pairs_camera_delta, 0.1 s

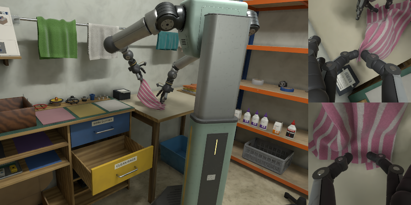R 65 -13 1717, -35 91 21, -22 -30 93, 26, tips 0 -22 145, 23 102 129, 0 21 147, -23 102 129. L -102 -193 1656, 38 66 65, -2 70 -71, 1, tips 0 11 144, 23 -78 145, 0 -8 145, -23 -78 145. Base. Camera 1286, 6 -96 -29

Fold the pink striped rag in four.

R: position x=+2 y=+7 z=+4 rotation rx=-0.4 ry=+0.2 rz=+0.2 grip=+1 thumb thumb_x=+0 thumb_y=+1 thumb_z=+0 index index_x=+0 index_y=+0 index_z=+0 middle middle_x=+0 middle_y=+0 middle_z=+0 ring ring_x=+0 ring_y=+0 ring_z=+0 | L: position x=+0 y=+0 z=+0 grip=-1 thumb thumb_x=+0 thumb_y=-5 thumb_z=-2 index index_x=+0 index_y=-1 index_z=+0 middle middle_x=+0 middle_y=+7 middle_z=-3 ring ring_x=+0 ring_y=+0 ring_z=+0 | base forward=+0 left=+0 turn_left=+0.0
